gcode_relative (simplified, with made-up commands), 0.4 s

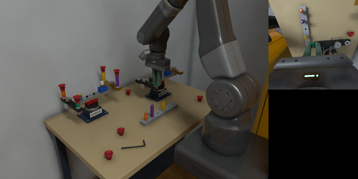R 445 -104 950, 0 0 -100, 100 -1 0, 14. Base. Camera -165 622 1380, 65 -62 -44, -70 -72 -2

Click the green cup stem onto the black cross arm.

G91 G1 X15.4 Y-13.3 Z5.4 A0.0 B0.0 C0.0 S0.5
